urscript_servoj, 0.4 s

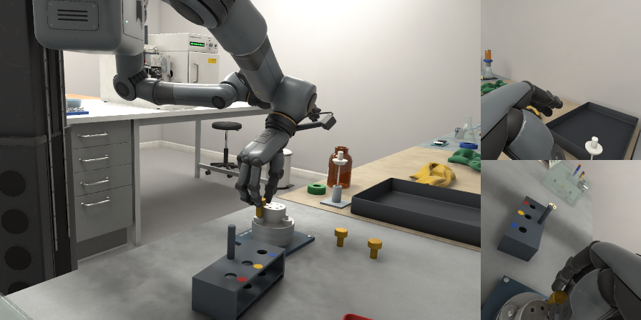R joints 58 50 -86 104 84 -100 -151, 418 -206 96, 0 0 -100, -77 -64 0, 15, tips 17 32 123, 25 62 124, 6 65 124, -14 42 56. L joints -12 34 -24 117 -1 -21 75, 542 152 215, 43 -64 -64, -90 -29 -32, 96, tips 17 13 122, 29 -106 123, 6 -107 125, -18 -107 121. Torso joints 772. Base. Camera 341 -972 337, 4 98 -21, 100 -3 4
servoj([1.0043, 0.8682, -1.4989, 1.8238, 1.4672, -1.7367, -2.6336]) # right
rq_move(214) # right
set_thumb([0.017, 0.032, 0.123]) # right
set_index([0.025, 0.062, 0.124]) # right
set_middle([0.006, 0.065, 0.124]) # right
set_ring([-0.014, 0.042, 0.056]) # right
servoj([-0.2012, 0.5890, -0.4264, 2.0465, -0.0241, -0.3741, 1.3144]) # left
rq_move(0) # left
set_thumb([0.017, 0.013, 0.122]) # left
set_index([0.029, -0.106, 0.123]) # left
set_middle([0.006, -0.107, 0.125]) # left
set_ring([-0.018, -0.107, 0.121]) # left
set_torso([0.772])
set_base([0.000, 0.000, 0.0000])

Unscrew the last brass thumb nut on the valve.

servoj([1.0232, 0.8645, -1.5499, 1.8756, 1.3756, -1.7534, -2.7452]) # right
rq_move(253) # right
set_thumb([0.017, 0.053, 0.115]) # right
set_index([0.024, 0.054, 0.121]) # right
set_middle([0.006, 0.053, 0.119]) # right
set_ring([-0.013, 0.042, 0.057]) # right
servoj([-0.2027, 0.5898, -0.4258, 2.0481, -0.0242, -0.3731, 1.3145]) # left
